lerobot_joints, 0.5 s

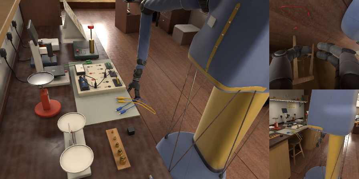R joints 48 67 -135 89 20 8 -17, 373 -510 361, 30 47 -83, -59 77 22, 16, tips 0 -20 158, 15 18 160, -15 18 160. Torso joints 665. Base. Camera 733 730 1431, -24 -77 -59, -97 23 9
{"j1.pos": 48.3, "j2.pos": 66.6, "j3.pos": -134.7, "j4.pos": 88.7, "j5.pos": 19.7, "j6.pos": 7.8, "j7.pos": -17.5, "grip.pos": 10, "thumb_x.pos": 0.0, "thumb_y.pos": -19.9, "thumb_z.pos": 158.3, "index_x.pos": 15.2, "index_y.pos": 18.3, "index_z.pos": 160.0, "middle_x.pos": -15.2, "middle_y.pos": 18.0, "middle_z.pos": 159.9, "t1.pos": 664.6, "forward.pos": 0.0, "left.pos": 0.0, "turn_left.pos": 0.0}

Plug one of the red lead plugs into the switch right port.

{"j1.pos": 48.5, "j2.pos": 66.9, "j3.pos": -134.6, "j4.pos": 89.1, "j5.pos": 19.5, "j6.pos": 7.8, "j7.pos": -17.7, "grip.pos": 10, "thumb_x.pos": 0.0, "thumb_y.pos": -20.0, "thumb_z.pos": 158.2, "index_x.pos": 15.2, "index_y.pos": 18.3, "index_z.pos": 160.0, "middle_x.pos": -15.2, "middle_y.pos": 17.6, "middle_z.pos": 160.2, "t1.pos": 617.6, "forward.pos": 0.0, "left.pos": 0.0, "turn_left.pos": 0.0}
